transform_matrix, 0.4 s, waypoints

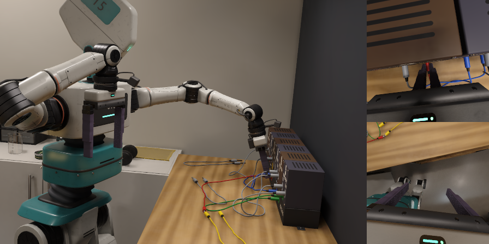R 278 -221 244, 0 0 -100, 0 -100 0, 128. L 571 492 46, 29 11 -95, 34 -94 -1, 10. Base. Camera 990 -1218 552, -42 89 -18, 90 44 6
right matrix: 1.000 0.000 0.003 0.278 0.000 -1.000 0.001 -0.221 0.003 -0.001 -1.000 0.244; gripper: 0.128
left matrix: 0.894 0.340 0.292 0.571 0.321 -0.940 0.112 0.492 0.313 -0.006 -0.950 0.046; gripper: 0.010
base: 0.000 0.000 0.000

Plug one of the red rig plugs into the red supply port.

right matrix: 1.000 0.000 0.001 0.280 0.000 -1.000 0.000 -0.221 0.001 0.000 -1.000 0.244
left matrix: 0.884 0.341 0.321 0.576 0.318 -0.940 0.123 0.494 0.344 -0.007 -0.939 0.046; gripper: 0.000
